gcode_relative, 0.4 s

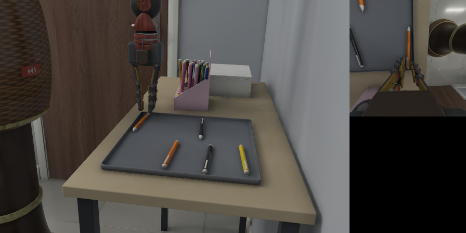R 460 168 49, -1 0 -100, -97 -24 1, 18. Base. Camera 893 -656 347, -36 87 -34, 92 39 2

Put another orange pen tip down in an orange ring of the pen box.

G91 G1 X1.7 Y0.4 Z-1.0
